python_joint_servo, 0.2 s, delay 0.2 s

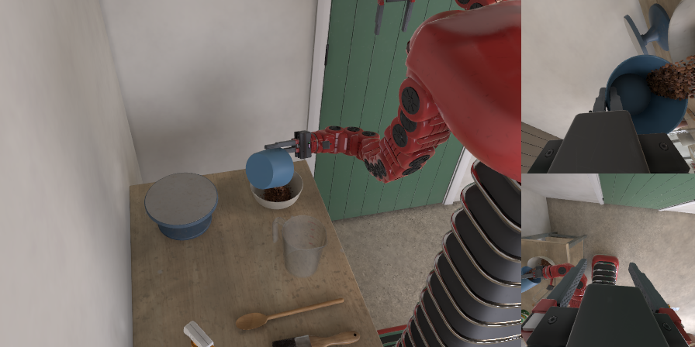R joints -2 38 -10 2 8 -39 23, 680 5 1312, 0 0 -100, 0 -100 0, 80. L joints 10 8 -8 12 -111 -35 -10, 455 446 1080, -21 96 17, -48 5 -88, 7. Torso joints 878. Camera -625 695 2047, 71 -15 -69, -21 -98 0
right.servo_j([-0.030, 0.655, -0.168, 0.030, 0.144, -0.687, 0.410])
right.gripper.move(0.080)
left.servo_j([0.183, 0.131, -0.146, 0.205, -1.944, -0.618, -0.172])
left.gripper.move(0.007)
torso.move(0.878)

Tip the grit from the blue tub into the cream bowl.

right.servo_j([-0.029, 0.654, -0.169, 0.031, 0.144, -0.688, 0.410])
left.servo_j([0.138, 0.132, -0.126, 0.175, -1.982, -0.623, -0.144])
left.gripper.move(0.000)
